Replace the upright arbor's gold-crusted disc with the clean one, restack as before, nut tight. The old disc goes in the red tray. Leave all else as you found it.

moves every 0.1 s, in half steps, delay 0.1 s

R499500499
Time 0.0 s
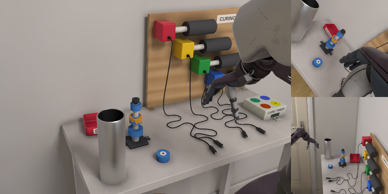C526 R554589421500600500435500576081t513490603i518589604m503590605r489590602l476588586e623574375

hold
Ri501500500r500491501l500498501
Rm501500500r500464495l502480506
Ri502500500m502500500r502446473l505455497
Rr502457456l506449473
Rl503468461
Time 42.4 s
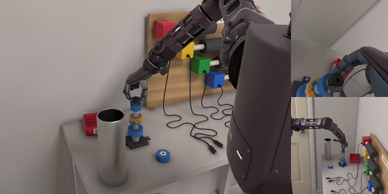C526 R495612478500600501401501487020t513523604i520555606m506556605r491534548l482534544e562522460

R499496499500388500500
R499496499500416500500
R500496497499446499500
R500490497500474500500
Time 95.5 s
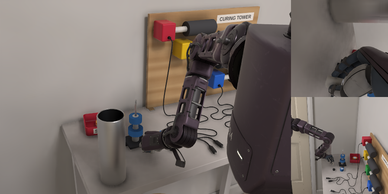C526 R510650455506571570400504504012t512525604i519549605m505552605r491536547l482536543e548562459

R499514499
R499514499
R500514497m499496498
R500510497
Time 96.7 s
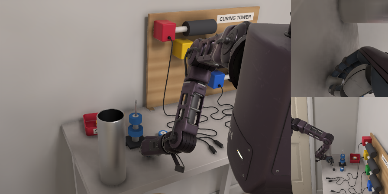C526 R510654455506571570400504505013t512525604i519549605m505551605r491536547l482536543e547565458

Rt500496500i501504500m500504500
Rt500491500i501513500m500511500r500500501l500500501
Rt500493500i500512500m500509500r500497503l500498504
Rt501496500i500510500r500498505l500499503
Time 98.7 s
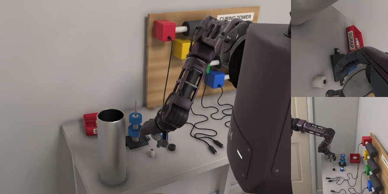C526 R510643455517594529414499552034t513516604i520563605m505562605r491533555l482533550e552550462

R503504503466552528500
R503504503471546528500
R501504501480536523500
R501502501489522515500
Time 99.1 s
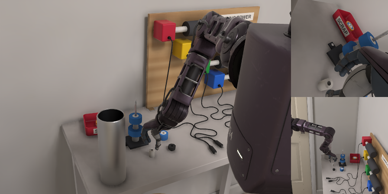C526 R510644456503600502439500579034t513516604i520563605m505562605r491533555l482532550e553546462

R501500499495510507500
hold
hold
hold
R499518501t500503500
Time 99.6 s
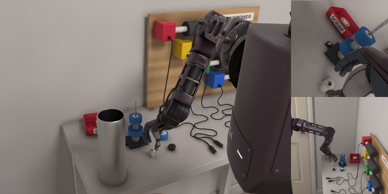C526 R510644456500600500442500582034t513516604i520563605m505562605r491534555l482532550e554546462

R497536503t500507499i500497500m500497500r500500499l501501499
R499542501t500503500i500496500r500500501l501500500
R499536499
R500524497t500503500i500499500r500501500
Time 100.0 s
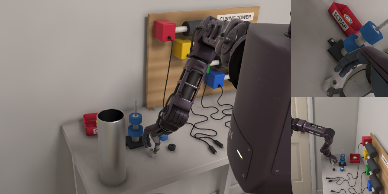C526 R510650456500600500442500582028t513520604i520561605m505560605r491533555l482533550e552550462

Rt500500501i500499500
Rt500504499i500499500m500498500r500500499l500500499
Rt500503500i500497500m500496500r500499500l500501500
Rt500505500i500497501
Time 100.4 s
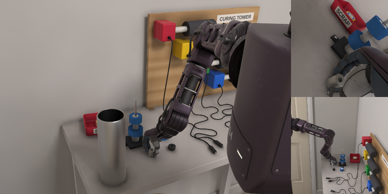C526 R510653456500600500442500582024t513522604i520559605m505558605r492534555l482533550e551553461

Ri500496500m500496500
Rt500503500i500496500m500496500
Rt500504500i500495500m500496501r500501500l500499500
Rt500499500i500496500m500501500
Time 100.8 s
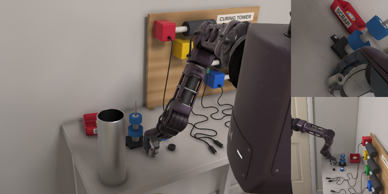C526 R510653456500600500442500582016t513526605i520554605m505554605r492533555l482533550e551553461

Ri500495500
Rt500505499i500499500m500497499
Rt501512497i499497499m500494499r500500498l500501498
Ri499498499l501500498
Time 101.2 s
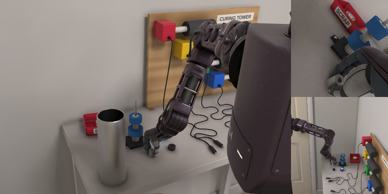C526 R510653456500600500442500582016t513525605i520551606m505554605r492534555l482532550e551553461

Rt501508498m500496499r500500498l501500498
Rt500509497i499496498m500495498r500500498l501500498
Rt501510497i499495498m500494498r500500498
Rr500500498l500500498
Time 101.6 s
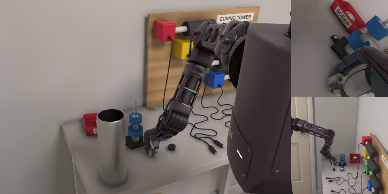C526 R510653456500600500442500582013t513527604i520552605m505553605r492534553l482533548e551553461

Rr500500498l500500498
Rt500511497r500500498
R499488499i499494498m500494497r500500498l500501498
R499466499t500512496r500500498
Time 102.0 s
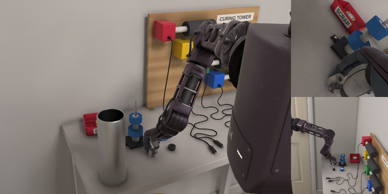C526 R510653456500600500442500582013t513527604i520552605m505553605r492534550l482533546e551553461

R499440501r500501498l500501498
R496418504
R492406509l500501499
R486402515500502500500t501513495m500493497r500501499
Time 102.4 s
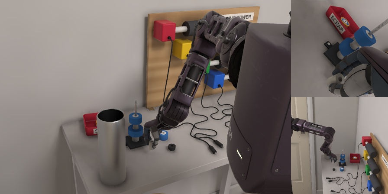C526 R510640457500600500442500582012t513527604i520552605m505553605r492535548l482534543e556540463

R480402523500504500500t501514495i499493498e539428495
R471398534500504500500e540432491
R466400543500506500500m499492497r499501499e539438490
R463402552500508500500
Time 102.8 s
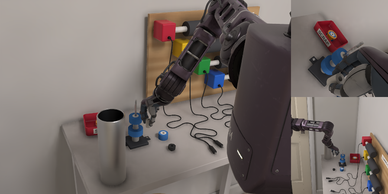C526 R506622462500600500444500583012t513528604i520552605m506553605r492535547l482535543e561529462

R459408556500508500500
R456416558500508500500
R462444547
R474492528500504500500
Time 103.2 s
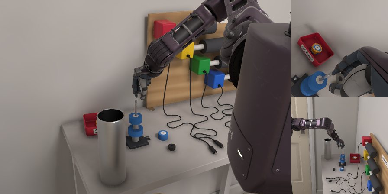C526 R497602475500600500449500586012t513528604i520552605m505552605r491536547l482535543e566520460

R488520511
R497518503
R499506499501500501500
R500500497
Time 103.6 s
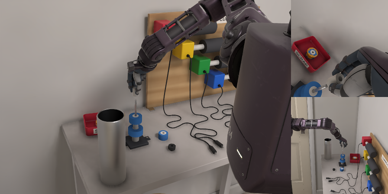C526 R495604478500600500450501587012t513528604i520552605m505552605r491536547l482535543e564523460

hold
R500498497
hold
R500504497
R500514497
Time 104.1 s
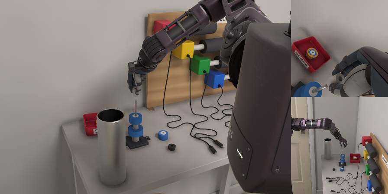C526 R495604478500600500450500587012t513528604i520552605m505552605r491536547l482535543e564523460

R501520499
R501520499
R500516497
R499514499
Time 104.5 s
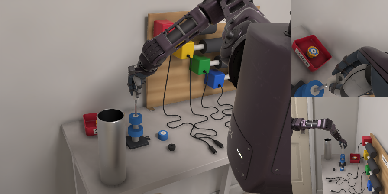C526 R495608478500600500450500587012t513528604i520552605m505552605r491536547l482535543e563525461

R499512499
hold
hold
hold
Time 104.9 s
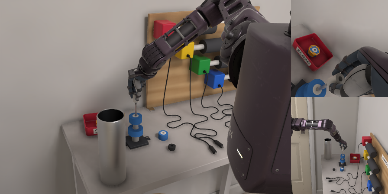C526 R495610478500600500450500587012t513528604i520552605m505552605r491536547l482535543e562526461

R500518497
R500538497
R500554497
R499556499
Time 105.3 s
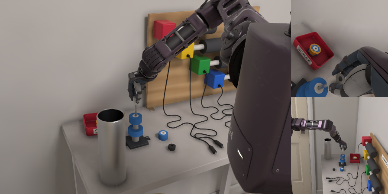C526 R495615478500600500450500587012t513528604i520552605m505552605r491536547l482535543e560529462

R499548499
R500536497
R500520497
hold
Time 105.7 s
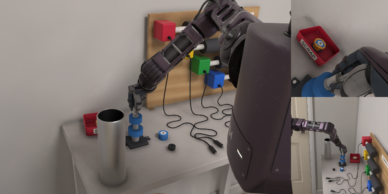C526 R495624477500600500450500587012t513528604i520552605m505552605r491536547l482535543e557534463

hold
hold
hold
R499498499t500510497i499495499m500494498
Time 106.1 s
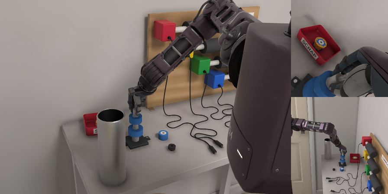C526 R495624477500600500450500587012t513528604i520552605m505552605r491536547l482535543e557535463

R499496499t500504499i500498499m500498499
Rt500499500i500501500m500501500
R500494497
R500476497t500498500i500503500m500502500
R500454497t500496500i500504500m500504500
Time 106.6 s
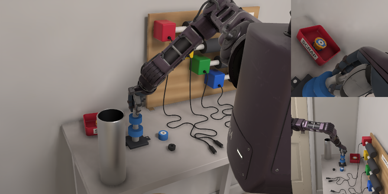C526 R495624478500600500450500587015t513526604i520553605m504553605r491536547l482535543e557534463

R499428499t500485500i500515500m500516500r500500501l500500502
R504420499t500483500i500517500m500517500r500498505l500499503
R527452506i500513500r500499504l501498505
R549502513m501505500r501498504l500499503
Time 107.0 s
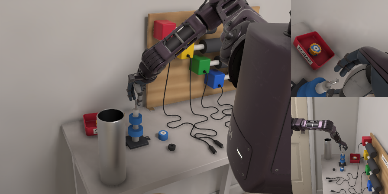C526 R496611478500600500450500587040t513514605i520566605m505567605r491535548l481535544e562526461

R564550518r501498503l500500502
R568578520r500499503l500500501
R571594517500498500500r500500503l501499502
R568594517l501499502
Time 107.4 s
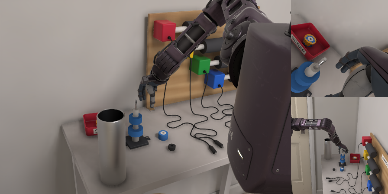C526 R509621482500600500450500586052t513507604i520572605m505572605r492533554l482533548e564526461

R563596514
R550592511
R532578506
R513556502
